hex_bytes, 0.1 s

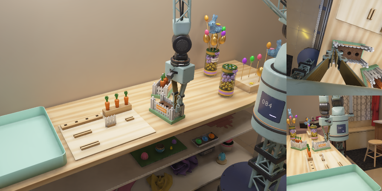R 168 706 1162, 0 100 0, -63 0 77, 4. Base. Camera 1543, 0 48 88, 100 0 0

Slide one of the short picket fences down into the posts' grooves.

800800800800800800FFF800800800
